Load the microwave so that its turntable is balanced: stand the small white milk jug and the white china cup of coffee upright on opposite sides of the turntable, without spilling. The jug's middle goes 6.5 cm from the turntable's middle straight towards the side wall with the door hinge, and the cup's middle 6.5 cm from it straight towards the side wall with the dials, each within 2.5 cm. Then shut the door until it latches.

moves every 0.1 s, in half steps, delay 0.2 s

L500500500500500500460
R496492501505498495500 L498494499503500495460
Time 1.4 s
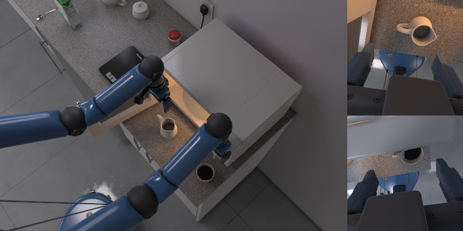C566 R521769331500600500566500425094e464734281 L471767381500600500566500425094e404734347

R491482502511496488500 L494486498508502486460
R482474506518494486500 L486478496512504478500
R471464509523490483500 L479468494515504475500
R462458513525486482500 L471458492518504472460
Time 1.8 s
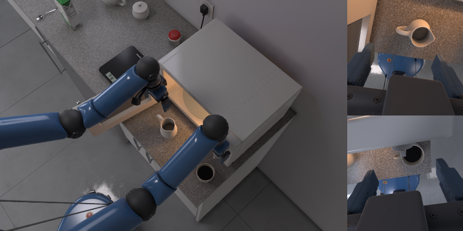C566 R520766332507599508568501427094e461739279 L470764381510599505565498424078e400740345

R456456519527484482500 L466452489518504470460
R455458523527484484500 L459448489516504471460
R454458525527482484500 L454444492512506470465
R452458525527482484500 L453440496508510469500
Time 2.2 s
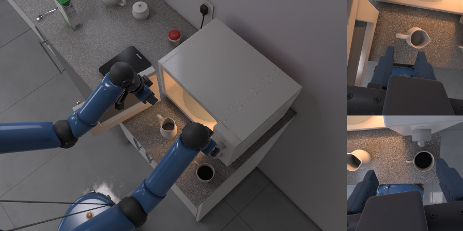C566 R512757336517595527575505435094e455747275 L464756379530594516562494422028e392748342

R450458524527484484500 L450436501506512469500
R450456524527484484500 L449436505504512468500
R450454524529482485500 L447436507500514469500
R448454524529482485500 L446434511498516468500
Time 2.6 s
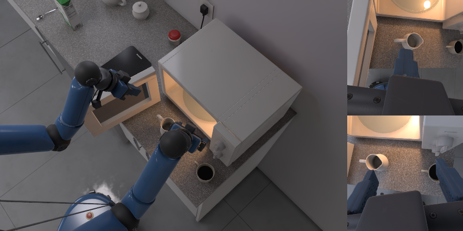C566 R501748341524584548584507446094e448753272 L453742379553583518553485417000e382756341

R449456522527482484500 L443430512498518468500
R449456522527484484500 L441428513497518470500
R447454521529484485500 L437426512499518473500
R445452521529482485500 L435426512498518475500
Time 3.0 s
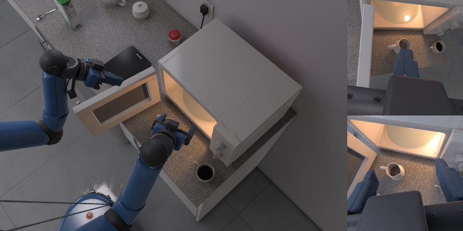C566 R488736347526567570592505461094e440759268 L439725382575566508535471411000e371758350

R447454519526482486500 L433424511498520477500
R454460517522486487500 L431424509498520477500
R466470512517490490500 L431424509498518477500
R478480507512494495500 L433426509498518477500
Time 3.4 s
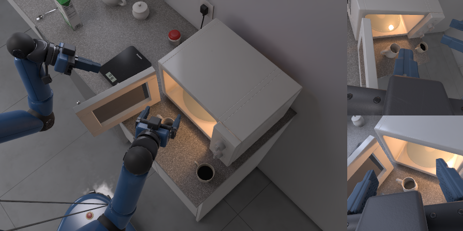C566 R477727351523549584596501473094e434762265 L424708384586550496516466407000e361754363

L436428508498518477500
L445438506499514481500
L458452503498512485500
L475470502499508489500
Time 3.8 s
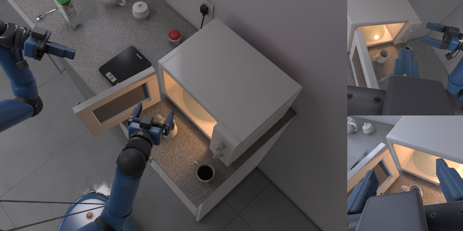C566 R474724352522544587597500476094e433763264 L409693387592536485499463407000e351748374

hold
L501498498
hold
hold
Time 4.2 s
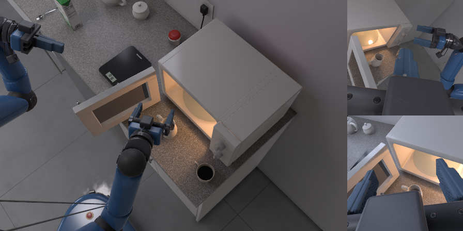C566 R474724352522544587597500476094e433763264 L406689387593531481494463407000e348747375

R500502500 L500502500
R498508501e500508500 L498508499e500508500
R498516499e502518501 L498516499e499516502
R500524500e502526501 L500524500e499524502
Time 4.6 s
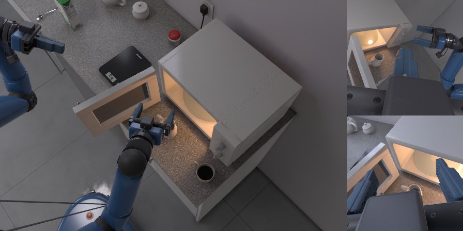C566 R474725352522544587597500476094e433764264 L406690387593531481494463407000e348748375

R502530501e502532501 L502530501e501530502
R500538500e500538500 L502538501e500538500
R500544500e499542498 L500544500e499544496
R500550500e496544493 L498552499e498548491
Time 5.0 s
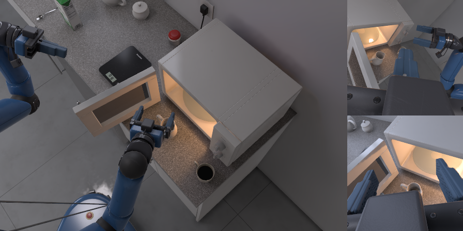C566 R474732352522544587597500476094e433771264 L406697387593531481494463407000e348755375

R499546498e497542495 L498546499e499544496
R499542498e499542498 L498540499e500540500
R500540500e500540500 L501538498e500540500
R500540500e500540500 L501540498e500540500
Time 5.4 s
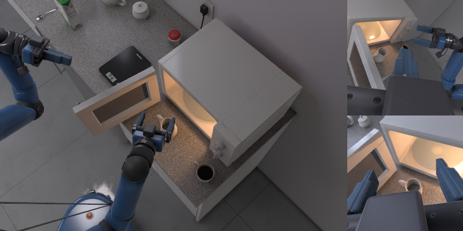C566 R474743352522544587597500476094e432781263 L406707387593531481494463407000e347765374

R500536500e501538502 L500538500e501538502
R500538500e502540501 L500538500e499538502
R500540500e500540500 L500540500e500540500
R500540500e500540500 L500540500e500540500
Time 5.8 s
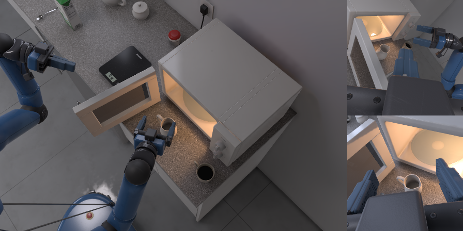C566 R474750352522544587597500476094e432787263 L406715387593531481494463407000e347772374

R501538498e502540501 L500538500e499538502
R499540498e500540500 L500540500e499540502
R498538499e502540501 L500538500e499540502
R500540500e500540500 L500540500e500540500
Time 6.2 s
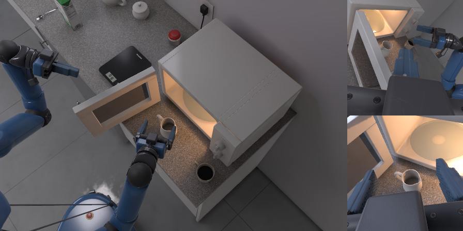C566 R474761352522544587597500476094e432799263 L406725387593531481494463407000e347783374

R500540500e500540500 L498540499e500540500
R500542500e500542500 L499542498e500542500
R500542500e500542500 L501542498e500542500
R500538500e502540501 L500538500e501540502
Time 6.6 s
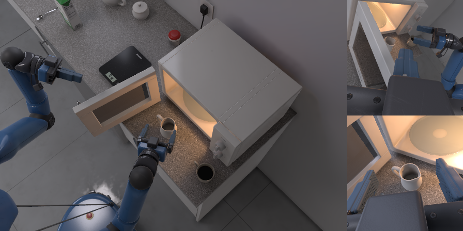C566 R474770352522544587597500476094e432808263 L406735387593531481494463407000e347793374

R500538500e502540501 L500538500e499538502
R500540500e500540500 L500540500e500540500
R498540499e500540500 L500538500e500540500
R499540498e500540500 L500540500e500540500
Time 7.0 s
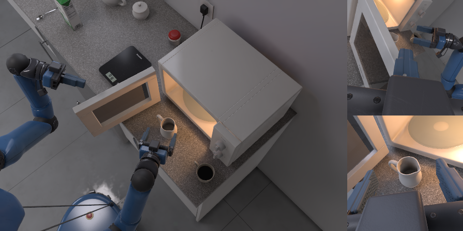C566 R474779352522544587597500476094e432817263 L406744387593531481494463407000e347802374

R501540498e500540500 L500540500e500542500
R500538500e502540501 L501540498e500540500
R500538500e502540501 L499538498e499540502
R500540500e502540501 L498538499e499540502
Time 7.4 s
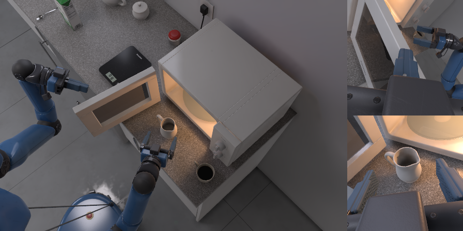C566 R474788352522544587597500476094e432826263 L406753387593531481494463407000e348811374

R500538500e502540501 L500538500e499538502
R500534500e503538503 L500534500e501536504
R500526500e506534508 L500526500e502530509
R500518500e505524505 L500520500e500520506
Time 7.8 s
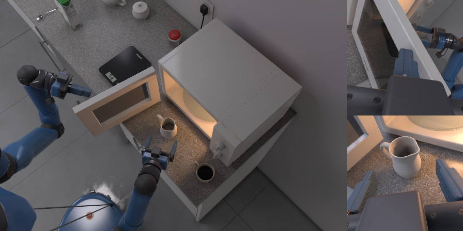C566 R474796352522544587597500476094e432833263 L406760387593531481494463407000e347817374

R500510500e502512501 L500512500e500512500
hold
L499500498
hold
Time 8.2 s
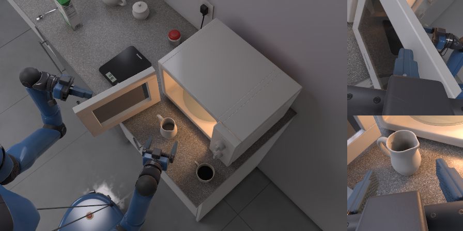C566 R474799352522544587597500476094e433838264 L406764387593531481494463407000e348822376

hold
hold
R502516515500496500500
R506534531500494500500
R510544548500492500500
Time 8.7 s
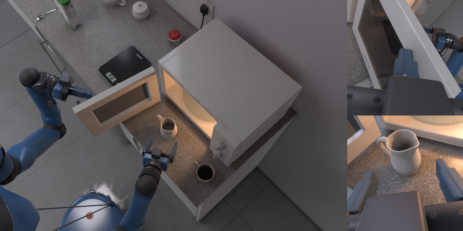C566 R474799353521544587597500476094e433838264 L406764387593531481494463407000e348822375

R513548559500490500500
R513540561
R510530556
R507520545
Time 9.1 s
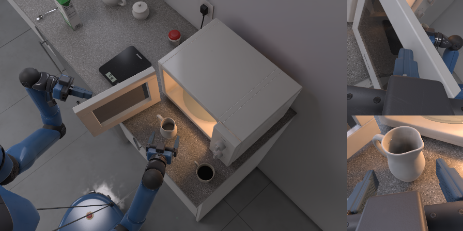C566 R477809364515544588598500483094e433837266 L406764387593531481494463407000e348822375

R506510533
R504504518
R501500504500498500500
hold
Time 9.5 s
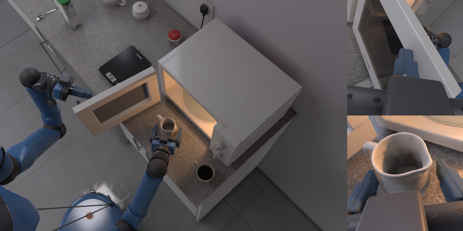C566 R479813373515544588598500483094e434836269 L406764387593531481494463407000e348822375

R500498500500500500460
R500500500500500500460
R498500499500500500460
hold
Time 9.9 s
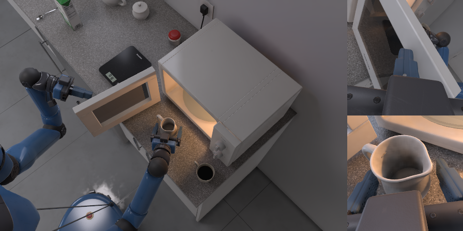C566 R479813373515544588599500484094e434836269 L406764387593531481494463407000e348822375

hold
hold
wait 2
R500500500500500500460
R500500500500500500460
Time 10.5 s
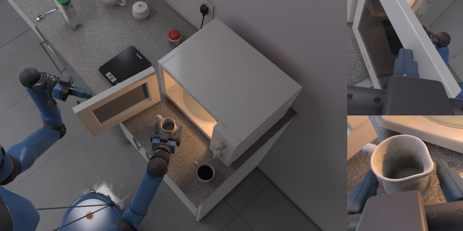C566 R479813373515544588599500483083e434836269 L406764387593531481494463407000e348822375

R500496500500500500490
R503476505500502500490
R507454512502502499490
R511446520502502499500
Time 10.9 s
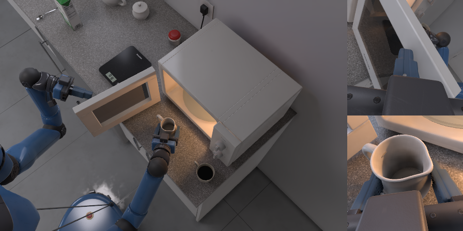C566 R479813374515545588599500483074e434835270 L406764387593531481494463407000e348822375

R515450522500504500500
R510468515500504500500
R503488503
hold
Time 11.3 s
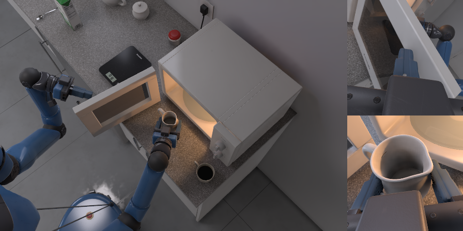C566 R481802378517544588598500481074e438830277 L406764387593531481494463407000e348822375

hold
hold
hold
R511486513500504500500
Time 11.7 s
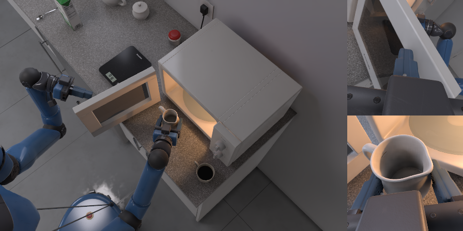C566 R482802378518544588598500480074e438830277 L406764387593531481494463407000e348822375

R523474531500508500500
R537476549500510500500
R550484563500512500500
R556490571502514501500
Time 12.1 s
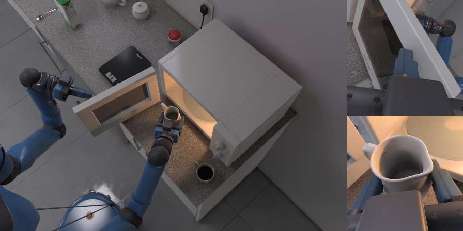C566 R485799383521544587597500476074e441825283 L406764387593531481494463407000e348822375

R559496575502514501500
R561498576500514500500
R561496574501516498500
R556496569501514498500
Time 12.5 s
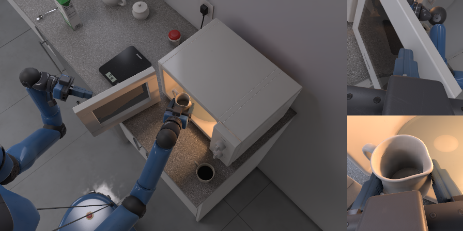C566 R499798399530544585594501467074e446812293 L406764387593531482494463407000e348822375

R550498561500512500500
R542496552502510501500
R536496543502510501500
R527498530500510500500
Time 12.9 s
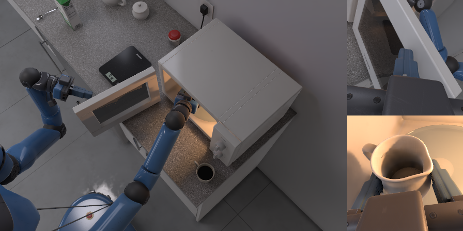C566 R510798412537544582591500458074e449800300 L406764387593531482494463407000e348822375

R517498521501508498500
R512502516
R512506511
R509510506
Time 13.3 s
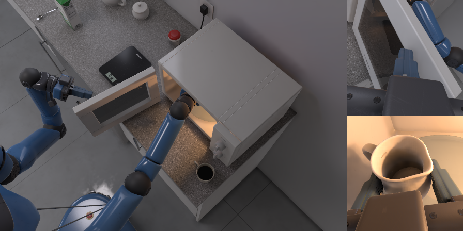C566 R517798420543544579588500452074e452786306 L406764387593531481494463407000e348822375

R503510503500500500516
hold
hold
hold
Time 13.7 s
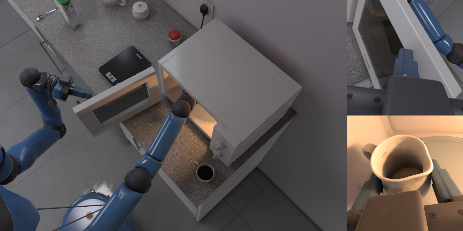C566 R518800422543544579588500452074e452783307 L406764387593531481494463407000e348822375

R500502500
hold
hold
hold
